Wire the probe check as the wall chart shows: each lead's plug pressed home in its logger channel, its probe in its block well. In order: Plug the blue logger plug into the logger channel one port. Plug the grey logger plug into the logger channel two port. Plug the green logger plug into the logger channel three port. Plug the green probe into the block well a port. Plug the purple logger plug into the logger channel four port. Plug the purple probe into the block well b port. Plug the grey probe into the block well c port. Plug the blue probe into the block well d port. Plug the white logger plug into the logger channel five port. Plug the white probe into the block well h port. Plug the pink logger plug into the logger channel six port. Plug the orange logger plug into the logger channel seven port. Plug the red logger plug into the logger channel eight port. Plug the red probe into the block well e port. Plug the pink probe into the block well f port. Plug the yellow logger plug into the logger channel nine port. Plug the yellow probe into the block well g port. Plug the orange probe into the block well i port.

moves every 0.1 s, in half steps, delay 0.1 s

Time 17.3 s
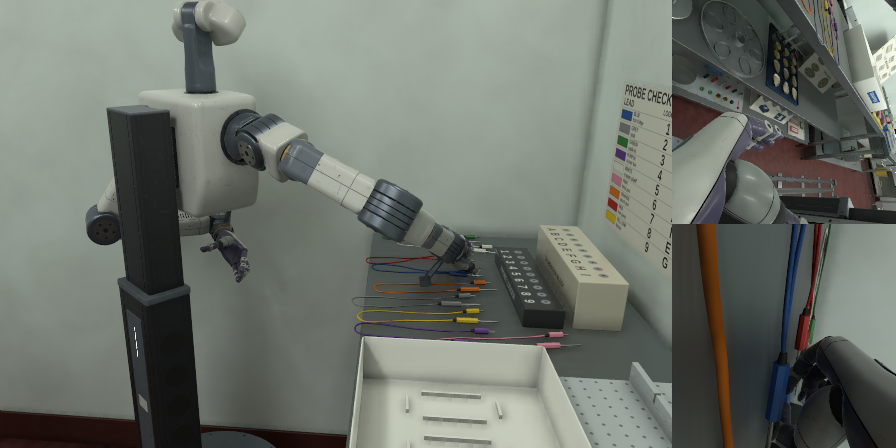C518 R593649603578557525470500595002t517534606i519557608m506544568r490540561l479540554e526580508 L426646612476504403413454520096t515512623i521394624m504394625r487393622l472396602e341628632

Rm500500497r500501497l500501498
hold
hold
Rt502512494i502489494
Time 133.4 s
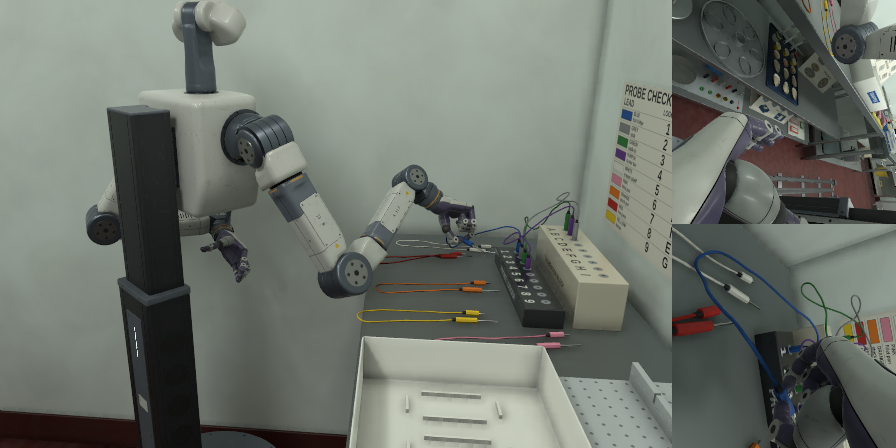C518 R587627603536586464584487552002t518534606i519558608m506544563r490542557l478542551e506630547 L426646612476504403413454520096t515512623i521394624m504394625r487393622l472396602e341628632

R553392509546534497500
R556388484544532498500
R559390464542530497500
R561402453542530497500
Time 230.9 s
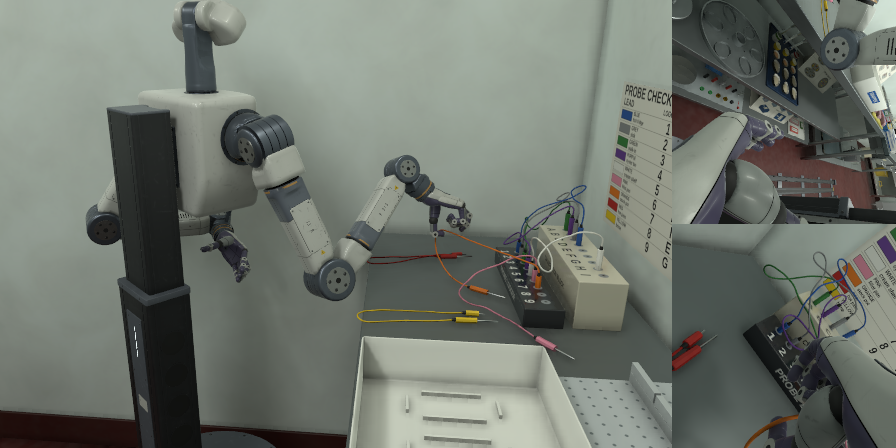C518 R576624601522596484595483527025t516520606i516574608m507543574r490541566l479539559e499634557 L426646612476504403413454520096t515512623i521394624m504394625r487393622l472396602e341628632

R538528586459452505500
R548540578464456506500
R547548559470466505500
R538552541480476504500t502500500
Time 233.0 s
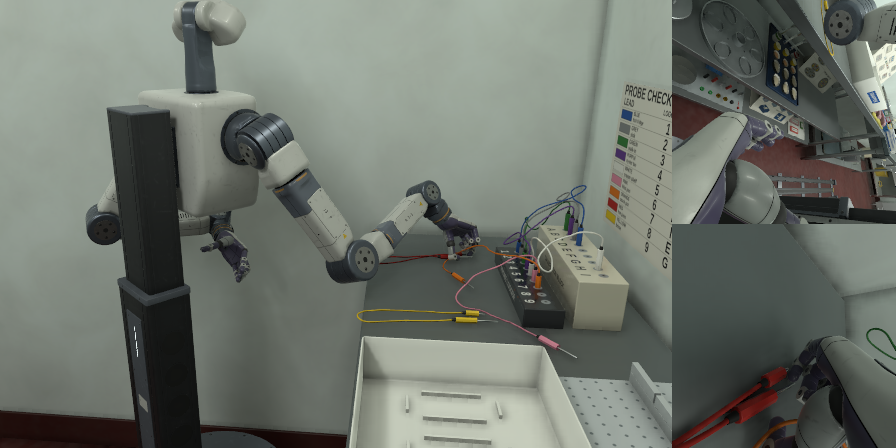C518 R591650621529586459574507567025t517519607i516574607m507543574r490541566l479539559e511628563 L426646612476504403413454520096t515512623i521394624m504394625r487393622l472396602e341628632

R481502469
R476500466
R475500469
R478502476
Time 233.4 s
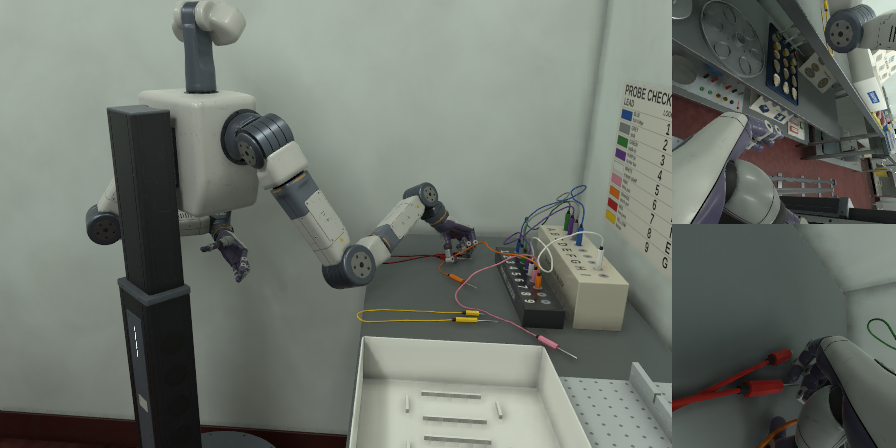C518 R588650616529587459574507567025t516519607i516574607m507543574r490541566l479539559e508629558 L426646612476504403413454520096t515512623i521394624m504394625r487393622l472396602e341628632

R481498484
R489486494
R496470500
R498460501
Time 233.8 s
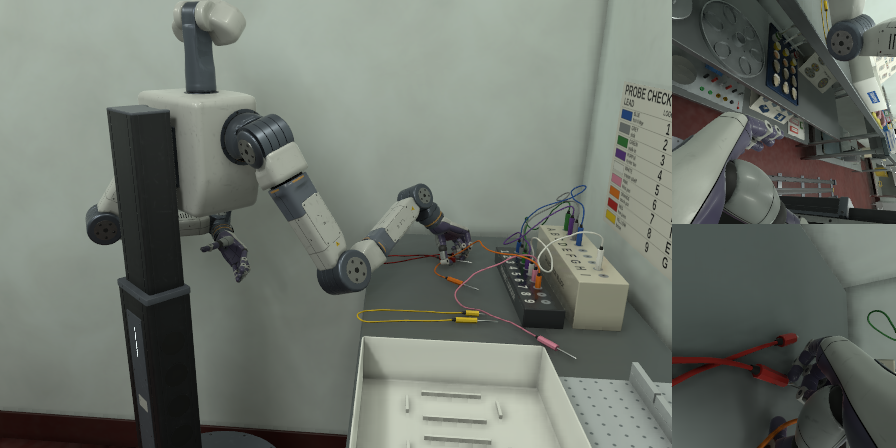C518 R584649613529587459574507567025t516519607i516574608m507543574r490541566l479539559e506631554 L426646612476504403413454520096t515512623i521394624m504394625r487393622l472396602e341628632

R495460498
R494472496
hold
hold
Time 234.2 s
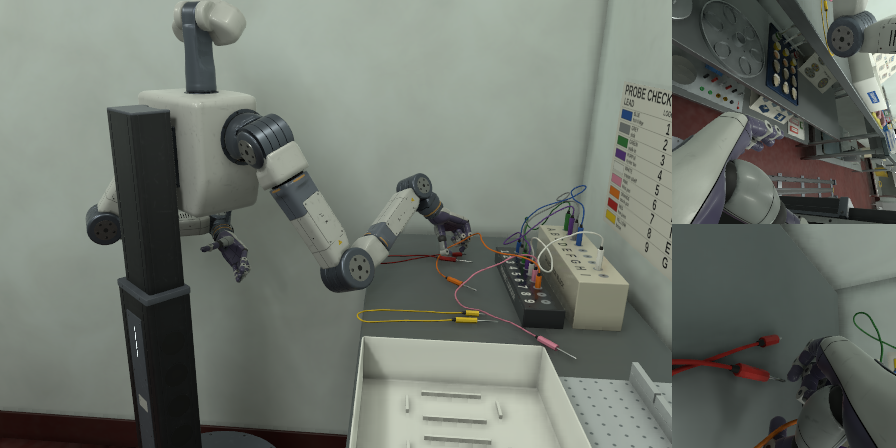C518 R583642612529587459574507567025t516519607i516574608m507543574r490541566l479539559e508629554 L426646612476503403413454520096t515512623i521394624m504394625r487393622l472396602e341628632

hold
Rt499494502i499506503
Rt500490511i499514516
Rt500484516i499518517
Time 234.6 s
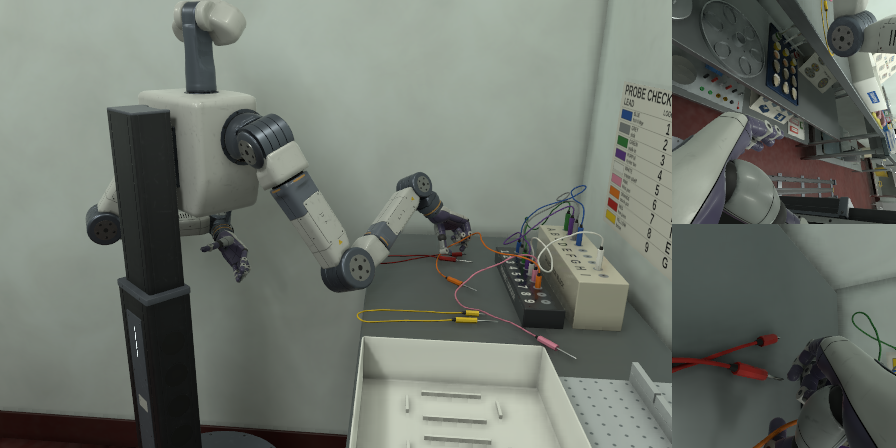C518 R583642612529587459574507567029t516517608i516578610m507543574r490541566l479539559e508629554 L426646612476503403413454520096t515512623i521394624m504394625r487393622l472396602e341628632

Rt500486514
Rt500490507i500505503
Rt501496502
Rt500498500
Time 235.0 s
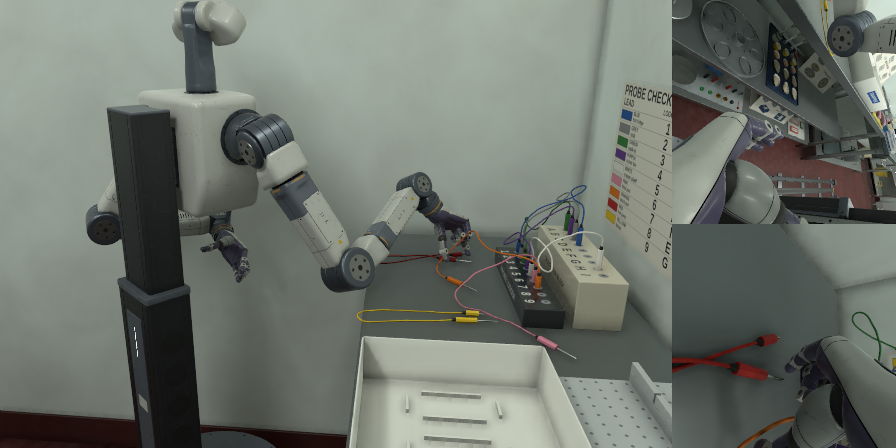C518 R583642612529587459574507567054t516500624i515594625m507543574r490541566l479539559e508629554 L426646612476504403413454520096t515512623i521394624m504394625r487393622l472396602e341628632

Rt500499500
Rt499499500
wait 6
R499494498
R499486498
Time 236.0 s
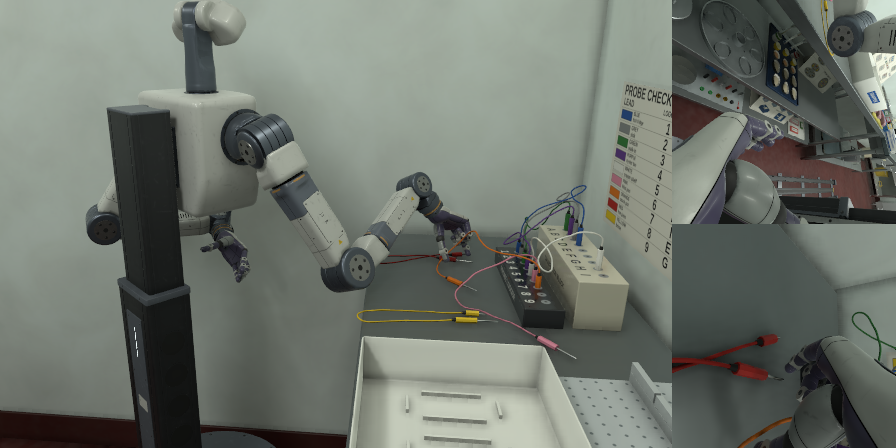C518 R583642612529587459574507567055t515499624i515594625m507543574r490541566l479539559e508629554 L426646612476504403413454520096t515512623i521394624m504394625r487393622l472396602e341628632

R499476496
R499472496
R498468494
R498468494
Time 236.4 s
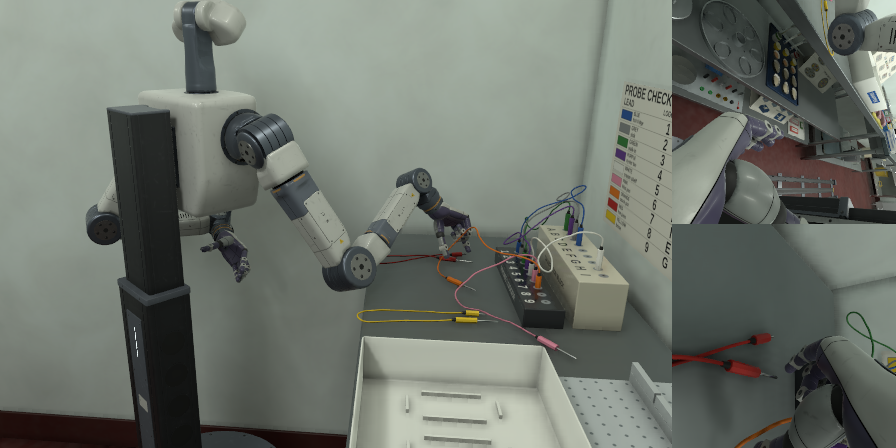C518 R583638612529587459574507567055t515499624i515594625m507543574r490541566l479539559e509629555 L426646612476504403413454520096t515512623i521394624m504394625r487393622l472396602e341628632

R498468494
R499468496
R499474496
R499480496
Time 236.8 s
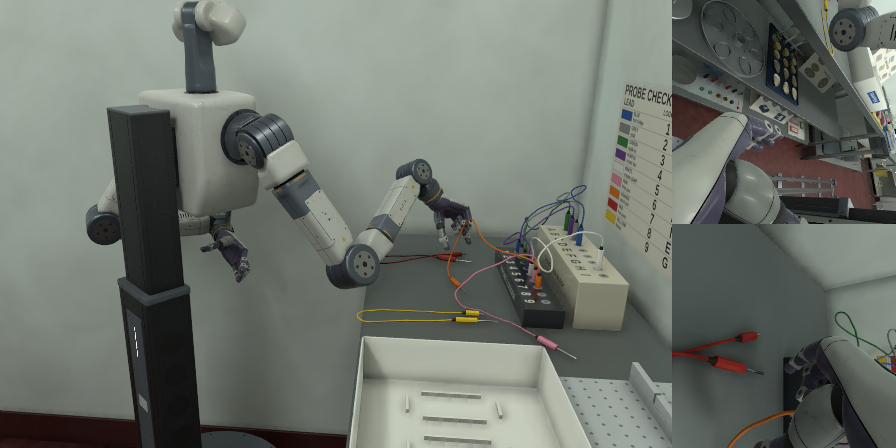C518 R582632611529587459574507567055t515499624i515594625m507543574r490541566l479539559e511627555 L426646612476504403413454520096t515512623i521394624m504394625r487393622l472396602e341628632

R499488498
hold
hold
hold
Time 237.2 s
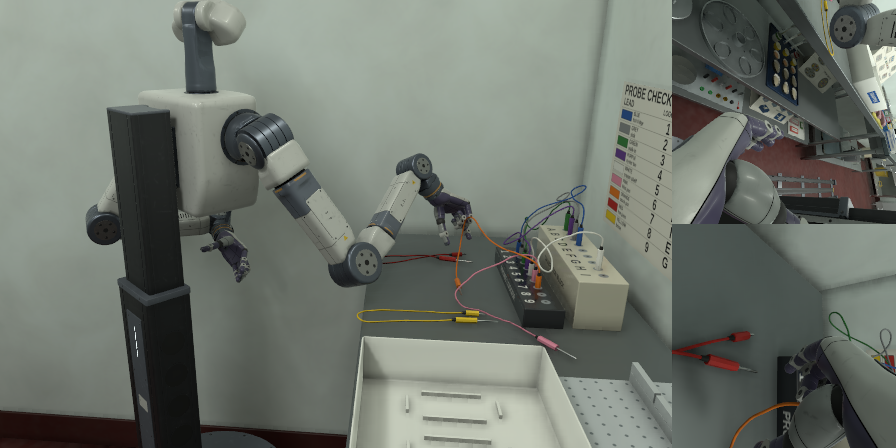C518 R582629610529587459574507567055t515499624i515594625m507543574r490541566l479539559e512627555 L426646612476504403413454520096t515512623i521394624m504394625r487393622l472396602e341628632

hold
R495500509499494496500t500507498i500491494
R490500519498486494500t500511491i500488487
R482502537498474490500t500513485i501487483
R480502547499464486500t500510485i501490488
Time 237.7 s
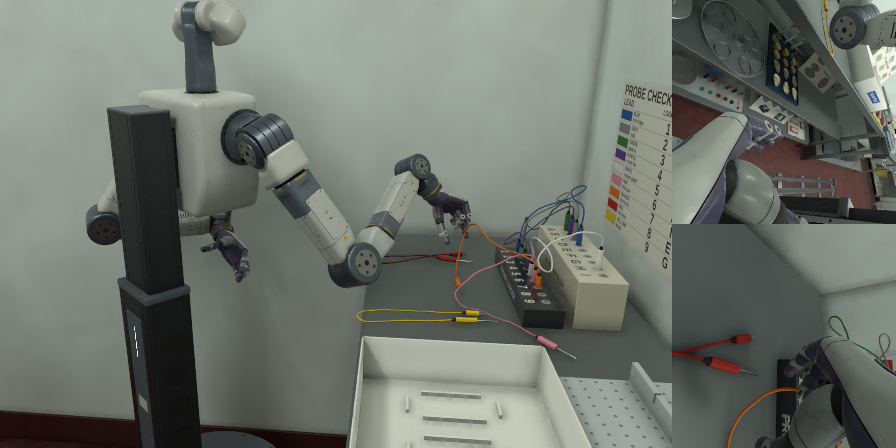C518 R581629612532586459572506569043t515506622i515584620m507543574r490541566l479539559e512627555 L426646612476504403413454520096t515512623i521394624m504394625r487393622l472396602e341628632

R479504551499456481500t501511490i502490495
R486502546499454481500t501512496i501490499
R494504534497452482500i501495499
R504506526497452482500t501508499i500495499
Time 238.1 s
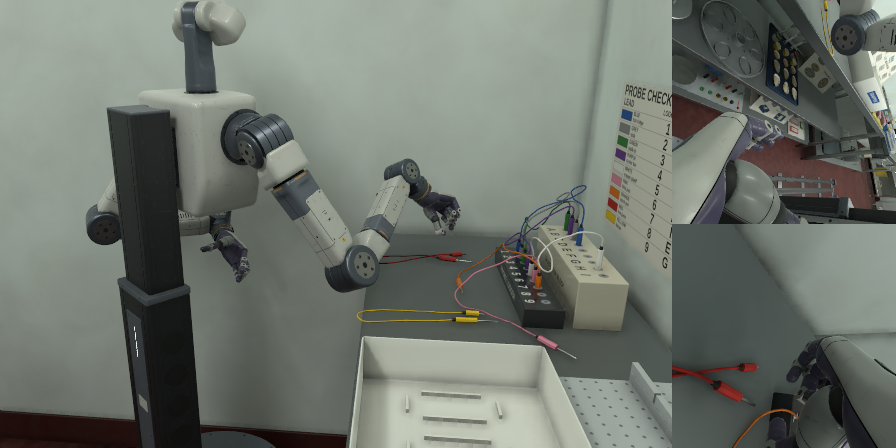C518 R579629621550581469551501586022t516520607i517571608m507543574r490541566l479539559e510627551 L426646612476504403413454520096t515512623i521394624m504394625r487393622l472396602e341628632

R509508518499452481500t500498499
R511508517499452481500t500503498i501492497m500500498r500500498l500500498
R510508515498450479500t501500500i500498501m499500500r500499500l500499500
R512508515498452479500t501502500i500500501m500500501r500500501l500500501
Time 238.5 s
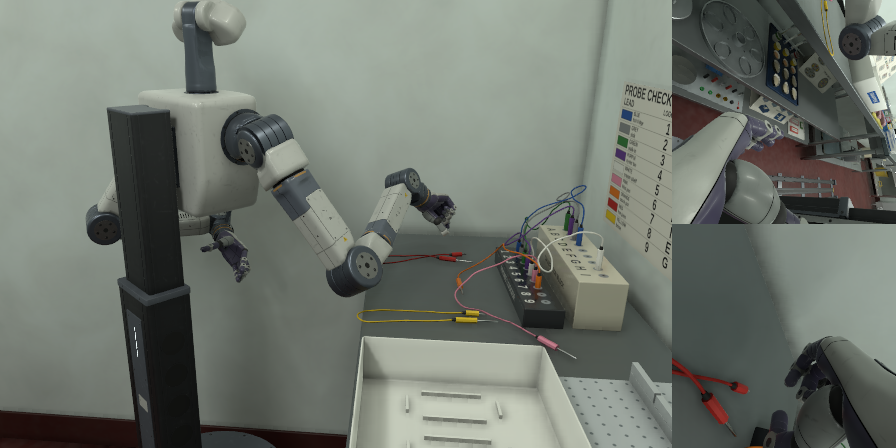C518 R580630626567573487522498598015t517525606i518566607m507543574r490541565l479539559e512625541 L426646612476504403413454520096t515512623i521394624m504394625r487393622l472396602e341628632

R513512512499454481500i500499501m500500501r500500501l500500501
R516516507500454483500t500508497i501492496m500500498r500501498l500501498
R514526499498458484500t500502499i500498499m500501500r500500499l501500500
R515532490499464486500t500500501i500503501m500500501r500500501l500500501
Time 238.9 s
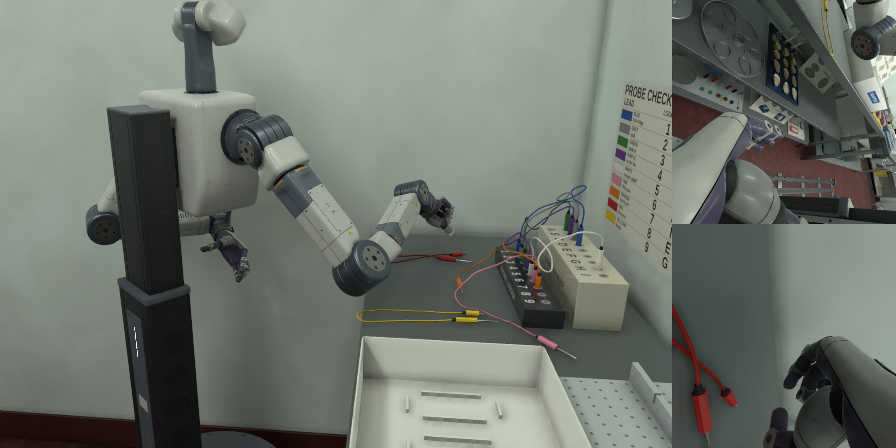C518 R583632630577563508491498600010t518528606i518562607m506543573r490541565l479539559e515618530 L426646612476503403413454520096t515512623i521394624m504394625r487393622l472396602e341628632

R511532489500472489500
R509522490500482494500
R504512494
hold
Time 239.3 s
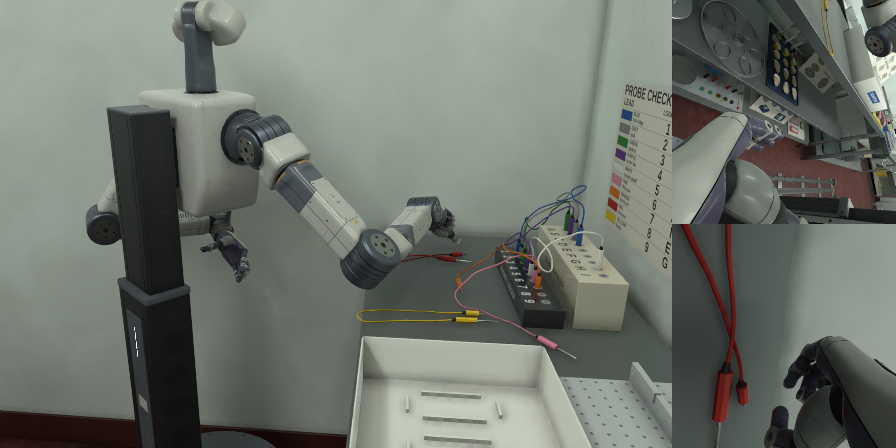C518 R585637629579557523472500596011t518529606i518565607m506543574r490541566l478539560e519609523 L426646612476504403413454520096t515512623i521394624m504394625r487393622l472396602e341628632

R500500500500498500500
hold
hold
hold
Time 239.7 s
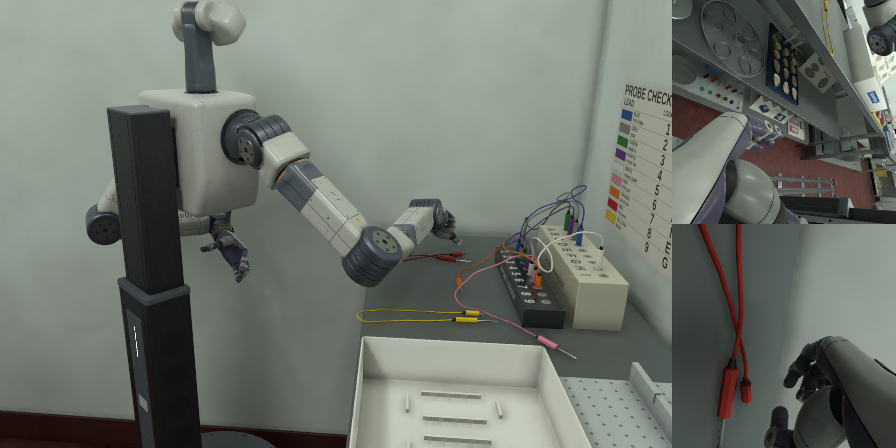C518 R586637629579557524470501595011t518528606i518565608m506543574r490541566l478539560e519608522 L426646612476503403413454520096t515512623i521394624m504394625r487393622l472396602e341628632

R508512503
R515524505503502501500
R522532506
R521534505501502502500
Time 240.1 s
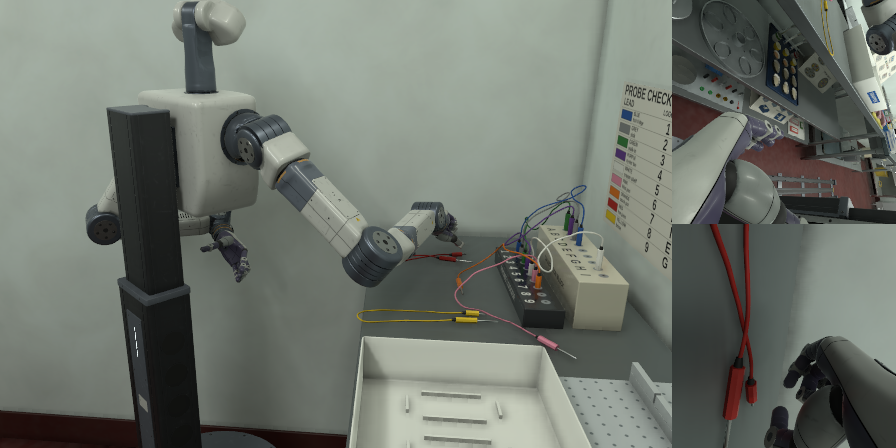C518 R587640629578557524471500596011t518528606i518565608m506543574r490541566l478539560e520609523 L426646612476504403413454520096t515512623i521394624m504394625r487393622l472396602e341628632

R514532503500502500500
R504530500
R500528500
R500524500
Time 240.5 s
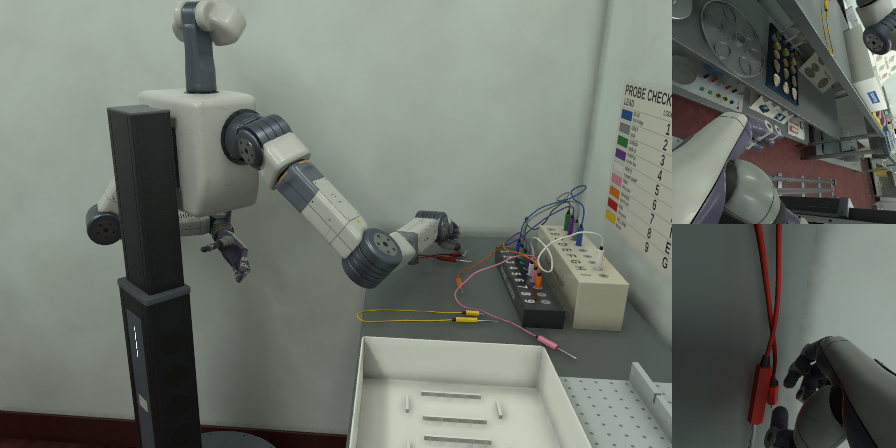C518 R590646630578557524472499596011t518528606i518565608m506543574r490541566l478539560e520611525 L426646612476504403413454520096t515512623i521394624m504394625r487393622l472396602e341628632

R500518500
R500514500
hold
hold
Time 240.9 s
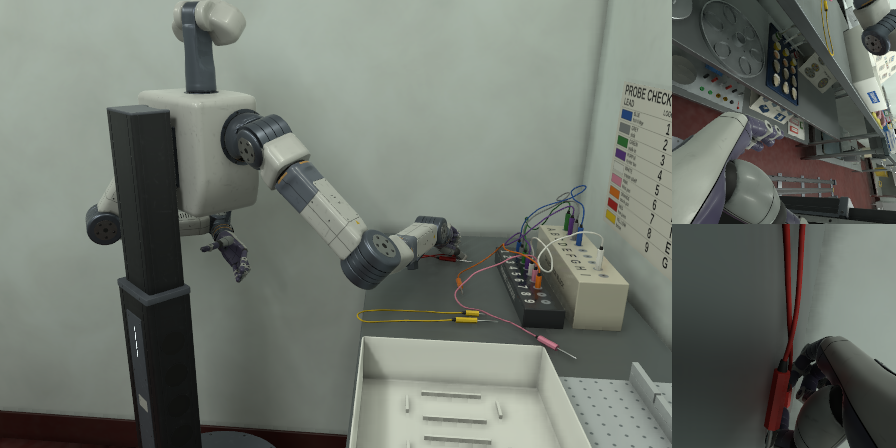C518 R590649630579557524472499596011t517529606i518565608m506543574r490541566l478539560e519612526 L426646612476504403413454520096t515512623i521394624m504394625r487393622l472396602e341628632

Ri499500500
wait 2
R500504500t501505500i500496500
R500500500
Ri500495500
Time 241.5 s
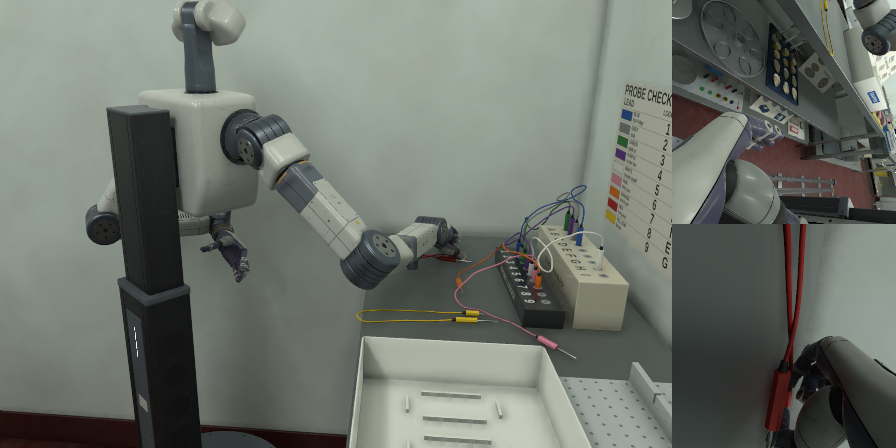C518 R590649630579557524472499596009t516530606i518564608m506543574r490541566l478539560e519612526 L426646612476504403413454520096t515512623i521394624m504394625r487393622l472396602e341628632

Ri501495500
Ri501495500
Rt501497500i501495500
R502502499t500501499i500497499l501500499
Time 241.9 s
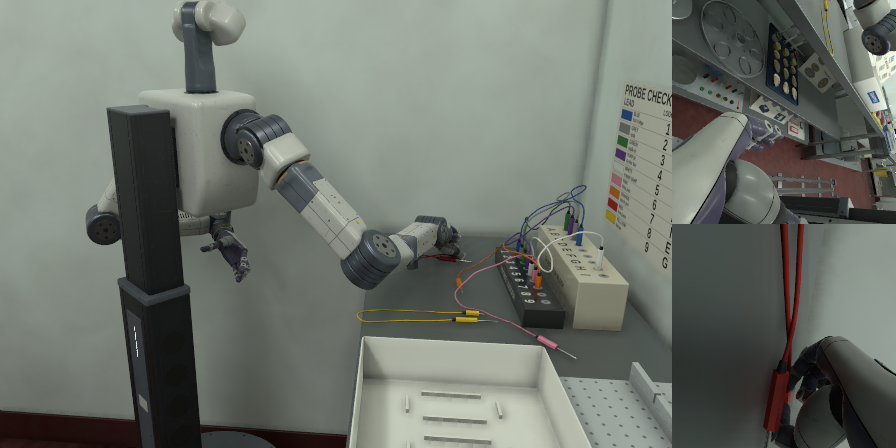C518 R590649630578557524472499596003t517533606i518559608m506543574r490541566l478539560e519611526 L426646612476504403413454520096t515512623i521394624m504394625r487393622l472396602e341628632

Rt501510495i501491494m500500497r500500497l501500498
Rt502518490i503486490l501500497
Rt502517490i503486490m500500497r500500497
Rt503518490i504485490m500500497r500500497l501500497
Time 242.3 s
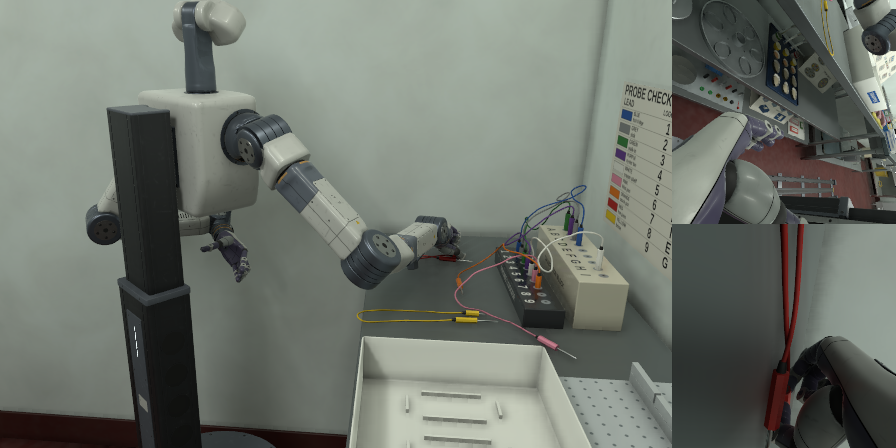C518 R590649630578557524472499596002t517534606i518558607m506543572r490540564l479539558e519611526 L426646612476504403413454520096t515512623i521394624m504394625r487393622l472396602e341628632

Rt503518489i504484489m500500497r500500497
Rm500500497r500500497l500500498
R500498500m500500497r500500497l500500498
R500494500
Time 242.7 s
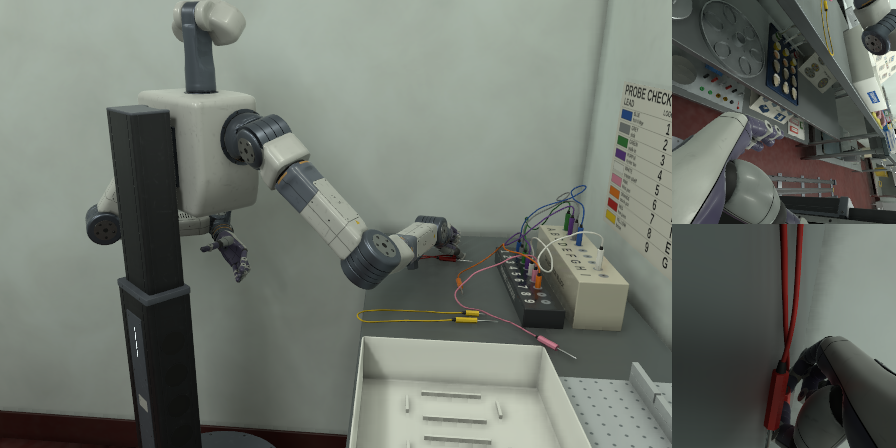C518 R590649630578557524472500596002t517534606i518558607m507543568r490540560l479539555e519611526 L426646612476504403413454520096t515512623i521394624m504394625r487393622l472396602e341628632

R500480500t502516490i503485491m500500497r500501497l500501498
R499460498501502502500t501512493i502489494m500500497l500501498e500498494
R498436490503506503500t500507495i501493496m500500497r500501497l500501498
R498416477507512508500i501494496m500501498l500501498
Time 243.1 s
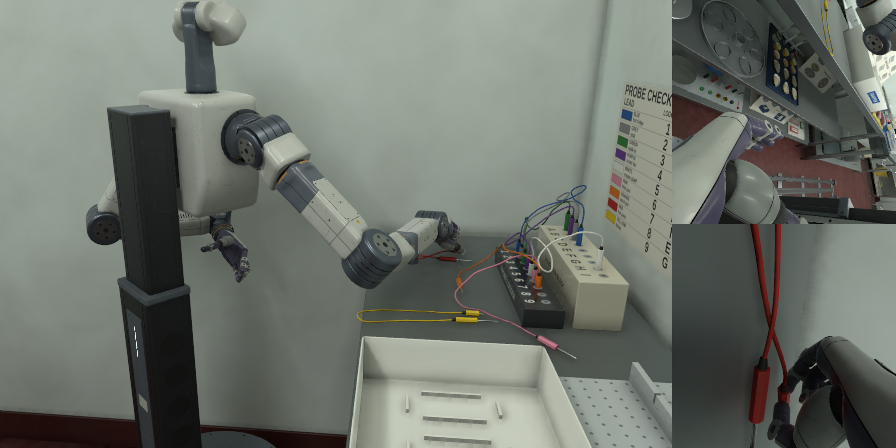C518 R590644629578558523472499596002t518534606i518558607m507543565r490541557l479540552e519611525 L426646612476504403413454520096t515512623i521394624m504394625r487393622l472396602e341628632

R504400462513522510500r499501499
R509392447517530517500m500501499r499502499l500501499
R513392435521536520500e485494472
R517398427523540521500t501509495i502491496
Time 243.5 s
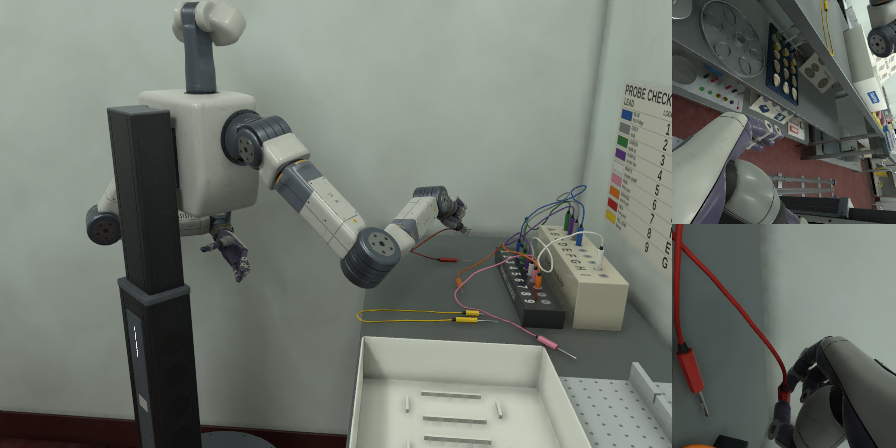C518 R590625621576563517488489599002t518534606i518558607m507545563r490542556l478542551e518608520 L426646612476504403413454520096t515512623i521394624m504394625r487393622l472396602e341628632

R519408422526544522500t501511494i502489494
R520422419528546523500t502513493i503487493
R519440417534548526500t502515491i503486491
R520454415534552526500t502517489i503484490
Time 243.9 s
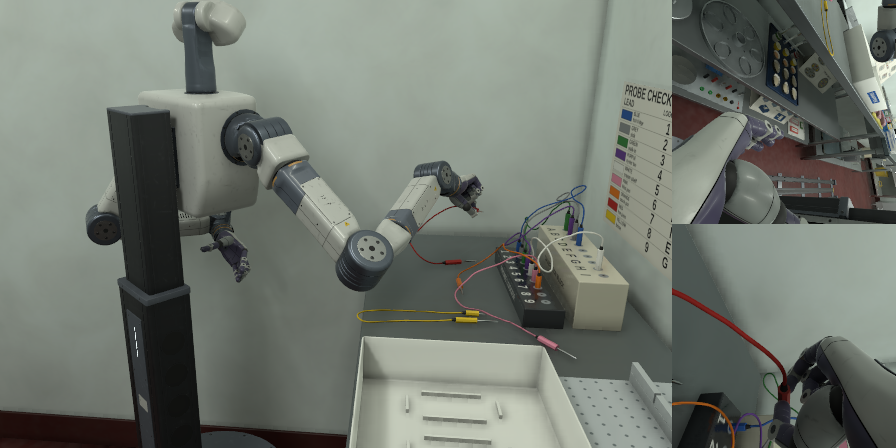C518 R594609606569572508518472594002t518534606i518558607m507545563r490543555l478542550e515608516 L426646612476504403413454520096t515512623i521394624m504394625r487393622l472396602e341628632

R521468417535552525500t502518488i504484489
R521474417535552525500t502520488i504481489
R521484417538552526500
R521492417540552525500e477542535
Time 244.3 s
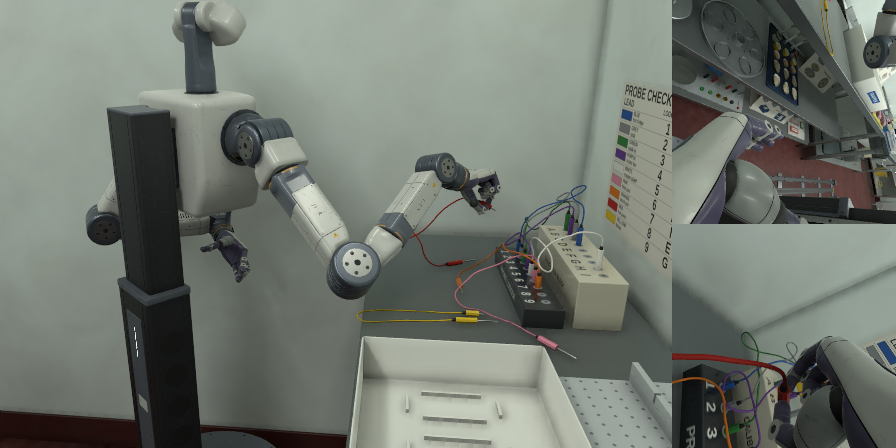C518 R597602590558581505553458573002t517534606i518558608m507545563r490543555l478542550e510614517 L426646612476504403413454520096t515512623i521394624m504394625r487393622l472396602e341628632

R520500419539552523500e479540538
R519504422538552521500
R520506424538552521500
R520510424540552521500t503521486i504481487
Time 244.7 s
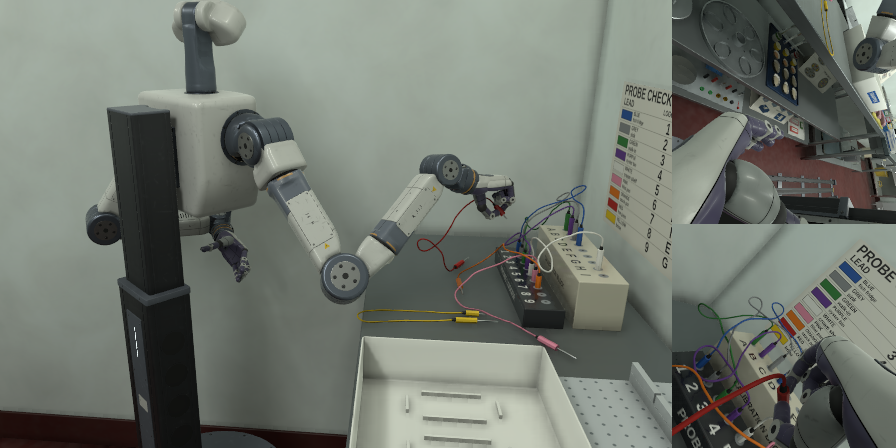C518 R600602574547588510580453538002t517534607i518557608m507545563r490543555l478542550e505621523 L426646612476504403413454520096t515512623i521394624m504394625r487393622l472396602e341628632

R518514424540552521500
R518516424540552521500
R516520425540552519500
R517522427540552519500
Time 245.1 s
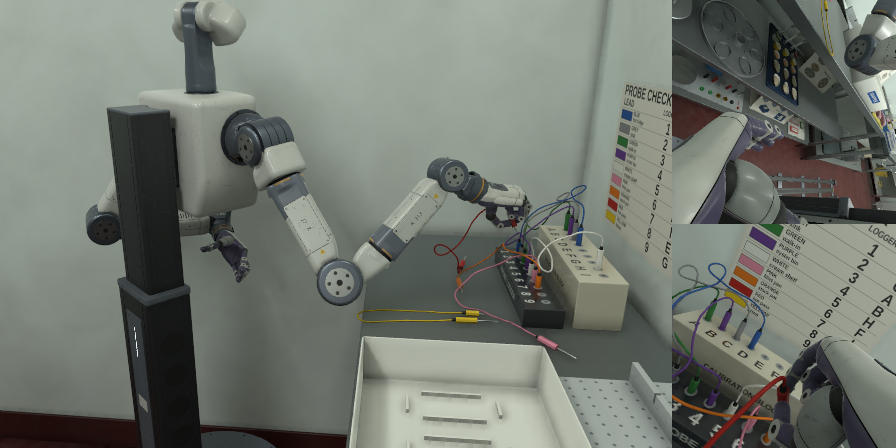C518 R604605560539590520592461496002t517534607i519557608m507545563r490543555l478542550e504626530 L426646612476504403413454520096t515512623i521394624m504394625r487393622l472396602e341628632

R516526425541552518500
R515526428541552516500
R514532430538552515500
R514536432536552516500
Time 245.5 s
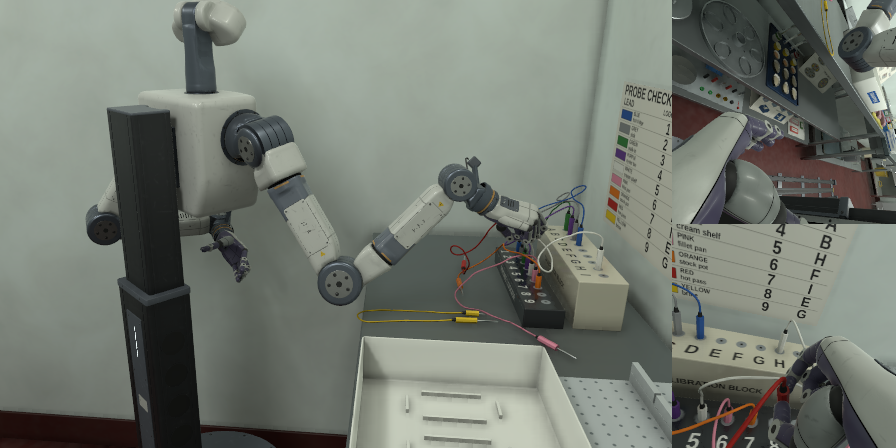C518 R606610546537587531587478457002t517534607i519557608m507545563r490543555l478542550e505628538 L426646612476504403413454520096t515512623i521394624m504394625r487393622l472396602e341628632

R513542441534546515500
R512552454528536511500t503522486i504480486
R511562472518524508500
R508564486508514503500t503520488i504481488
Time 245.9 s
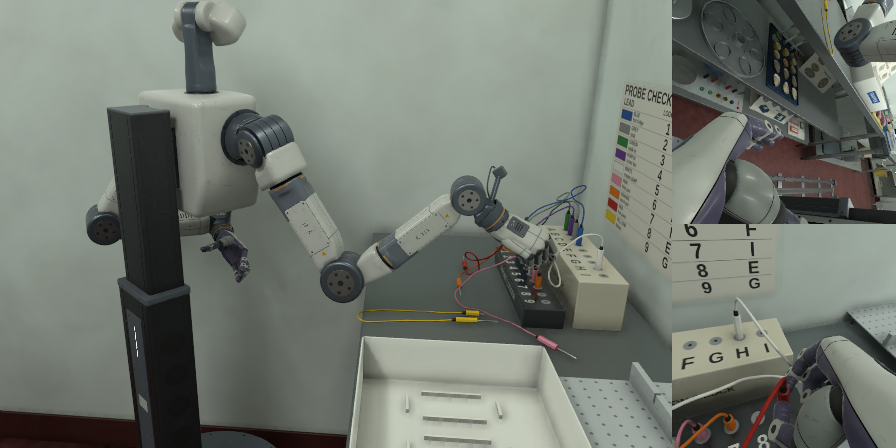C518 R609618536539583539573497432002t517534607i519557608m507545563r490543555l478542550e506629545 L426646612476504403413454520096t515512623i521394624m504394625r487393622l472396602e341628632

R507556497503508501500t502516491i503485491m500501499
R504542500t501511494i502489494r500501499
R503524501r500501500
R501512502
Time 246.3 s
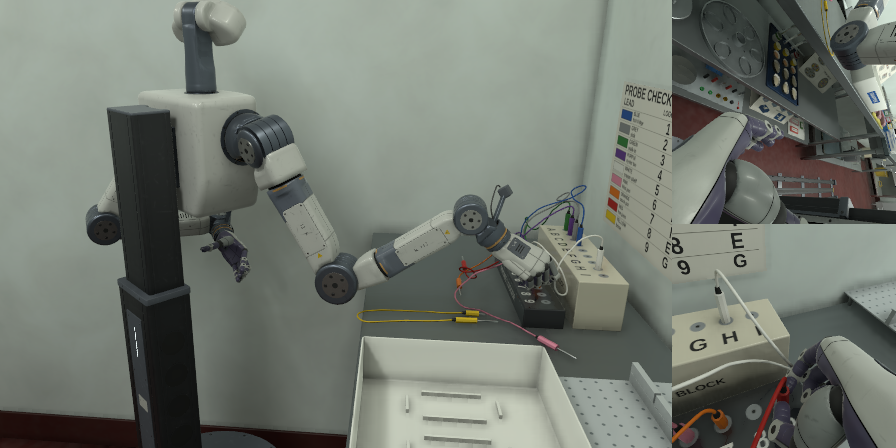C518 R610628536540583539570500428003t517534607i518557609m507546562r490543555l478542550e504631548 L426646612476504403413454520096t515512623i521394624m504394625r487393622l472396602e341628632

Rm500500501
R500500500
hold
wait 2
R505502507
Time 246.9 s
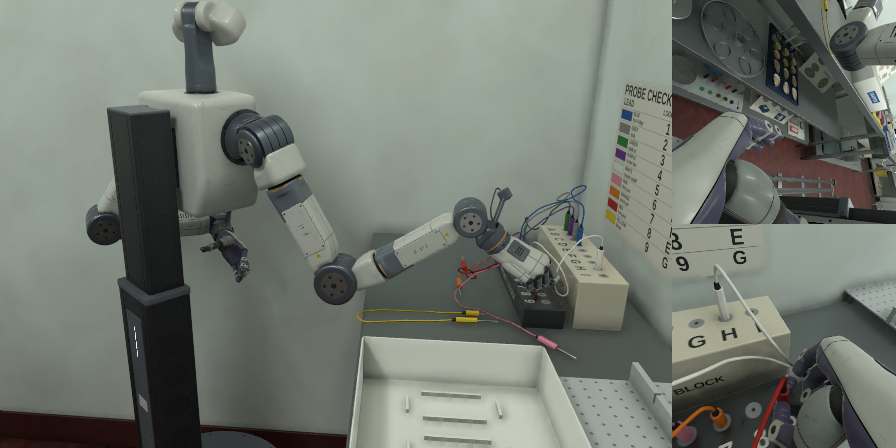C518 R610629536541583539569500428003t517534607i518557609m507546563r490544556l478542550e503632548 L426646612476504403413454520096t515512623i521394624m504394625r487393622l472396602e341628632

R512506515
R521510526501498497500
R528514532502498495500
R525514531
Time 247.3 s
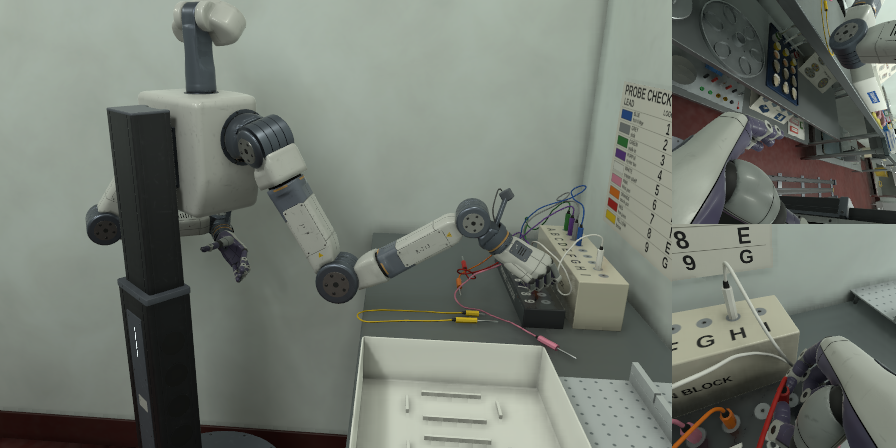C518 R613630539541582539570499429003t517534607i518557609m507546563r490544556l478542550e504631549 L426646612476504403413454520096t515512623i521394624m504394625r487393622l472396602e341628632

R518512523501500497500
R510508513
R504510505
R502510499
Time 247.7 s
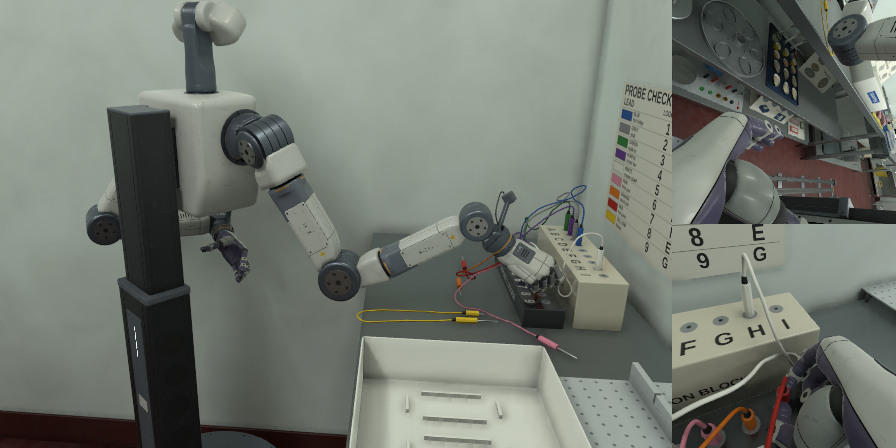C518 R616632543542581540570499429003t517534607i518557609m507546563r490544556l478542550e505631552 L426646612476503403413454520096t515512623i521394624m504394625r487393622l472396602e341628632

R499514498
R499514498
R500512500
R500512500
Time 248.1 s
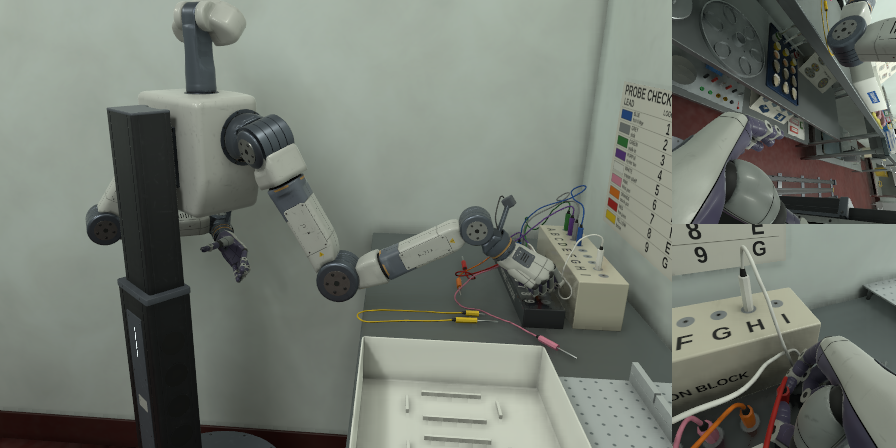C518 R616635543542581540570498429003t517534607i518557609m507546563r490544556l478542550e504632552 L426646612476504403413454520096t515512623i521394624m504394625r487393622l472396602e341628632

R500514500
Rt502514493i503487493
R499510503t502516491i503485491
Rt502518490i503484490
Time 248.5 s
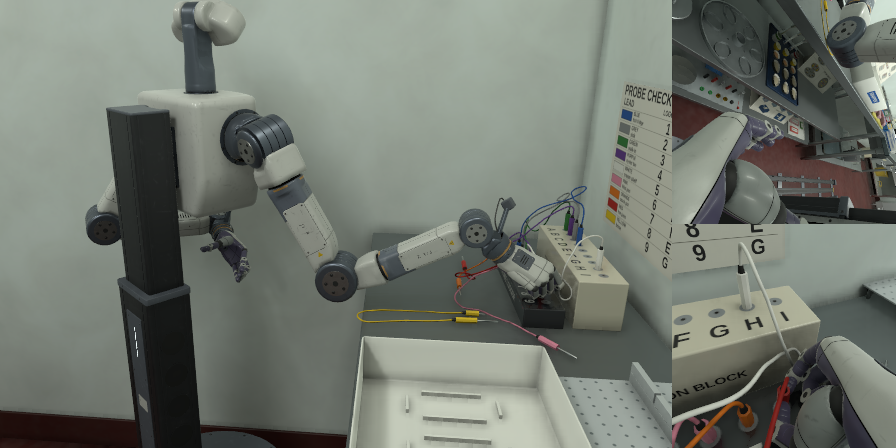C518 R616636542543581540570498429003t517534607i518557608m507546563r490544556l478542550e503632552 L426646612476504403413454520096t515512623i521394624m504394625r487393622l472396602e341628632

Rt502520488i504482488
Rt503521487i504480486
Rt503522486
hold
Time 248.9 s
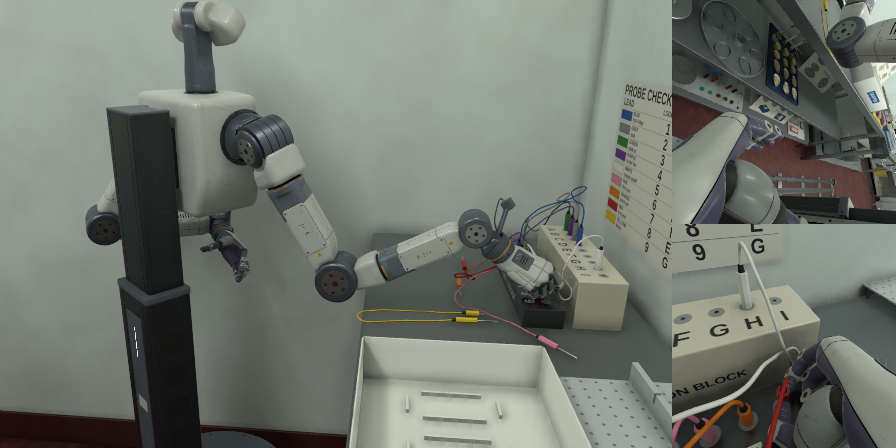C518 R616636542543581540570498429002t517534607i519557608m507546563r490544556l478542550e503632552 L426646612476504403413454520096t515512623i521394624m504394625r487393622l472396602e341628632

R501510502
R501514502
R501520502
R501520502
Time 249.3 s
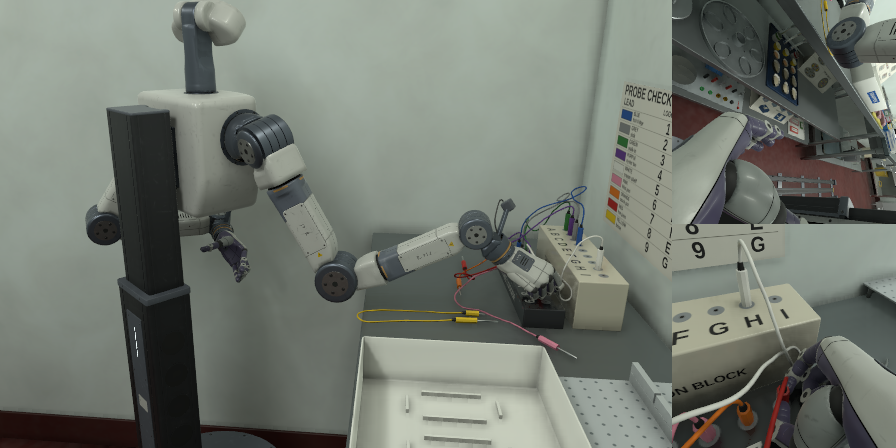C518 R616637542543581540570498429002t518534607i519557608m507546563r490544556l478542550e503632552 L426646612476504403413454520096t515512623i521394624m504394625r487393622l472396602e341628632

R501526504
R501530504501500502500
R501532504
R501530504
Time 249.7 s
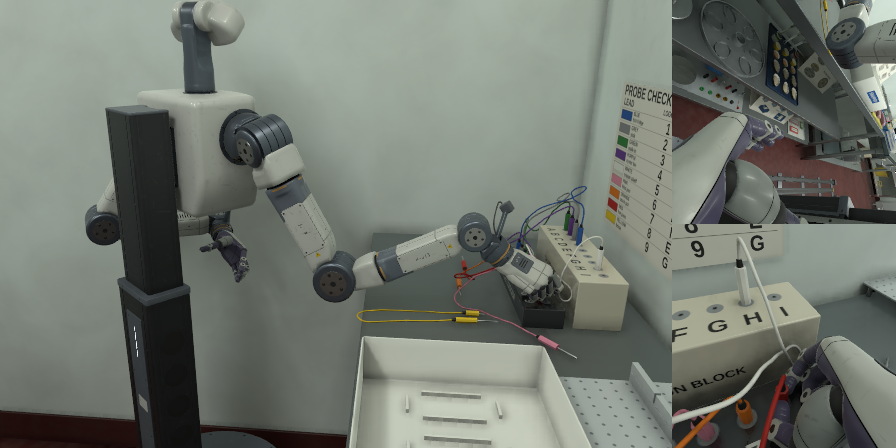C518 R616638542544581540570497428002t519534606i519557608m507546563r490544556l478542550e502633553 L426646612476504403413455520096t515512623i521394624m504394625r487393622l472396602e341628632

hold
hold
hold
hold
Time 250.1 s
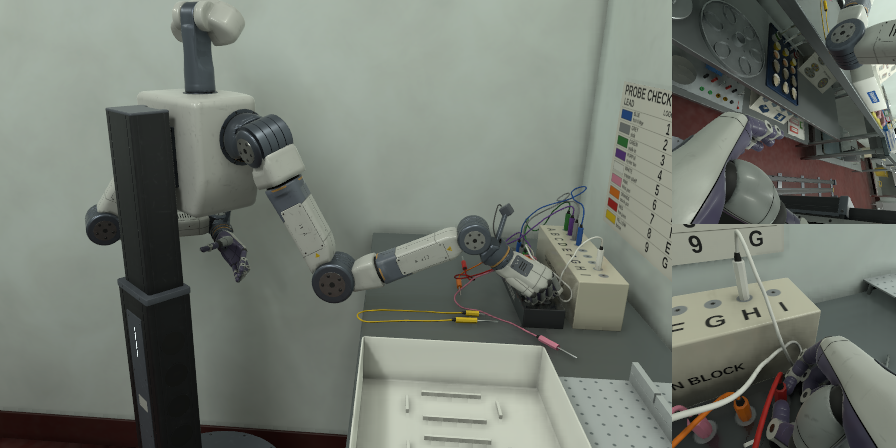C518 R616639542544581540570498428002t519534606i519557608m507546563r490544556l478542550e502633553 L426646612476504403413455520096t515512623i521394624m504394625r487393622l472396602e341628632

R501508504t501520489i504482488m500499501r500499501l500500501
R501500504t500510495i502492494m500499505r500499502
R501498504t499498499i500504498m500499507r500498505l501498504
Rt499494500i499508499m500498509r500498506l501498505
Rt499493501i498509500m500499507
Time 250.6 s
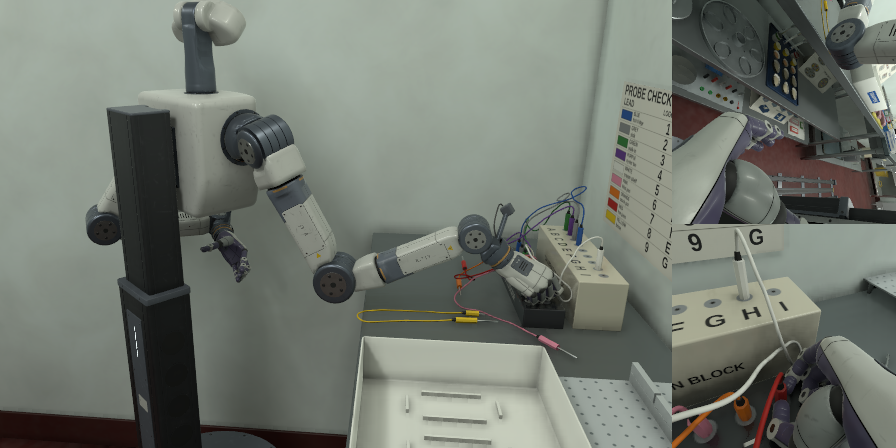C518 R616639542543581540570499428002t518534606i519558608m507544567r490542558l478541552e502633553 L426646612476504403413454520096t515512623i521394624m504394625r487393622l472396602e341628632

Ri498508501l500499503
Rt500498500r500500502
R502500499r500500502l500500502
Rt500501500r500500502
